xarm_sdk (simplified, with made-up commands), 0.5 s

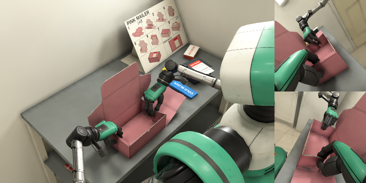R 464 -132 54, -19 16 -97, 13 98 13, 0, tips 16 45 120, 23 55 124, 6 58 124, -10 43 55, -22 42 51. L 453 95 59, 2 -30 -95, -11 95 -30, 3, tips 16 -43 121, 21 -60 124, 6 -60 124, -9 -43 55, -22 -42 50. Base. Camera -145 510 983, 55 -49 -67, -66 -75 0
right.set_servo_cartesian([464.0, -132.4, 54.2, 172.1, -12.1, 173.9])
right.set_gripper_position(0)
right.move_thumb(16.0, 45.3, 120.4)
right.move_index(23.2, 55.1, 124.0)
right.move_middle(5.9, 57.5, 124.4)
right.move_ring(-10.2, 43.0, 55.4)
right.move_little(-21.5, 42.0, 50.6)
left.set_servo_cartesian([452.9, 95.2, 58.9, -162.6, -0.7, -173.7])
left.set_gripper_position(23)
left.move_thumb(16.1, -42.6, 120.6)
left.move_index(21.4, -60.1, 124.2)
left.move_middle(6.4, -60.1, 124.3)
left.move_ring(-9.4, -42.7, 54.8)
left.move_little(-22.0, -42.2, 50.3)
base.move(0.0, 0.0, 0.0)

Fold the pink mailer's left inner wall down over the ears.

right.set_servo_cartesian([464.5, -132.6, 53.0, 172.2, -12.1, 173.9])
right.move_thumb(20.0, 74.2, 103.9)
right.move_index(19.8, 37.7, 116.3)
right.move_middle(5.0, 39.2, 114.9)
right.move_ring(-10.3, 43.3, 54.8)
right.move_little(-21.0, 41.6, 51.3)
left.set_servo_cartesian([453.7, 93.0, 49.4, -171.7, -0.7, -173.4])
left.set_gripper_position(1)
left.move_thumb(21.3, -71.6, 103.6)
left.move_index(20.2, -41.9, 116.1)
left.move_middle(4.8, -39.1, 111.5)
left.move_ring(-9.8, -43.2, 55.7)
left.move_little(-21.7, -42.2, 50.4)
base.move(0.0, 0.1, 0.0)
